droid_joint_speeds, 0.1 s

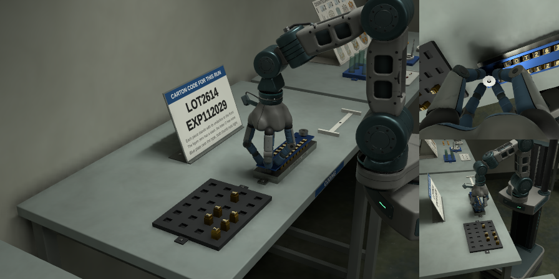R joints -36 69 -3 127 0 55 162, 428 -57 959, 0 0 -100, -96 26 0, 26, tips 0 -23 158, 23 0 158, 0 22 157, -22 0 157. Torso joints 577. Base. Camera 706 1186 1604, -9 -90 -42, -99 11 -3

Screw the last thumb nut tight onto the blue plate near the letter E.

[0.17, -0.20, -0.11, 0.08, -0.01, 0.03, -1.96, 0.73, 0.000, 0.000, 0.000, 0.000, 0.000, 0.000, 0.000, 0.000, 0.000, 0.000, 0.000, 0.000, 0.000, 0.000, 0.000, 0.00]
